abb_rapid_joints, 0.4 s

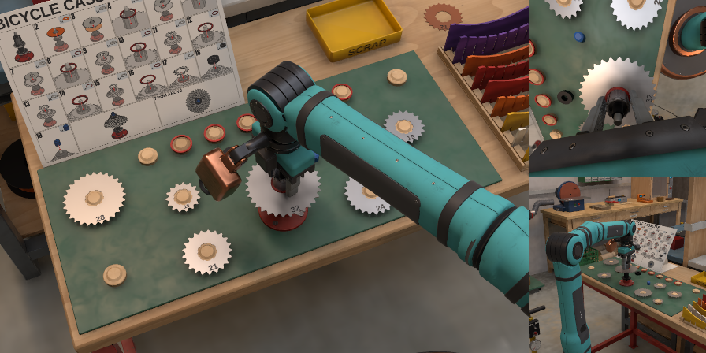R joints -30 -10 109 0 81 -83, 485 243 105, 0 0 -100, -92 -39 0, 41. Camera -157 408 1143, 53 -11 -84, -24 -97 -2
MoveAbsJ [-29.8,-10.2,108.8,0.2,81.5,-83.0], vmax, fine, tool0;
g_MoveTo 40.7;

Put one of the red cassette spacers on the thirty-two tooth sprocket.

MoveAbsJ [-29.7,-10.2,108.8,0.1,81.5,-83.1], vmax, fine, tool0;
g_MoveTo 55.7;
